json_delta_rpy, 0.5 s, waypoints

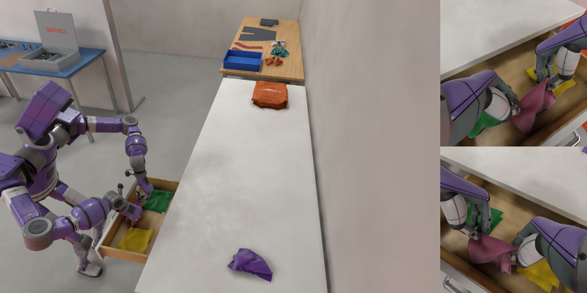R 480 -50 806, -45 27 -85, 89 12 -44, 0, tips 16 47 121, 20 59 126, 4 55 125, -12 50 121. L 480 40 806, -45 -28 -85, -89 16 42, 0, tips 18 -44 122, 22 -57 126, 5 -54 125, -12 -49 121. Base. Camera 1058 -739 1956, -13 74 -66, 98 19 2

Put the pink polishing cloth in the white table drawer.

{"right": {"position": {"x": 14.1, "y": 0.6, "z": -2.0}, "rotation": {"roll": -0.1, "pitch": -0.4, "yaw": 0.0}, "thumb": {"thumb_x": 3.5, "thumb_y": 24.4, "thumb_z": -13.5}, "index": {"index_x": -0.5, "index_y": -24.5, "index_z": -11.1}, "middle": {"middle_x": 0.4, "middle_y": -8.8, "middle_z": -4.5}, "ring": {"ring_x": 0.0, "ring_y": 0.9, "ring_z": 0.0}}, "left": {"position": {"x": 14.1, "y": 0.6, "z": -2.0}, "thumb": {"thumb_x": 2.3, "thumb_y": -28.2, "thumb_z": -15.3}, "index": {"index_x": -2.8, "index_y": 22.9, "index_z": -10.6}, "middle": {"middle_x": -0.5, "middle_y": 7.5, "middle_z": -4.0}, "ring": {"ring_x": 0.0, "ring_y": -0.3, "ring_z": 0.0}}, "base": {"forward": 0.7, "left": 0.1, "turn_left": 0.0}}
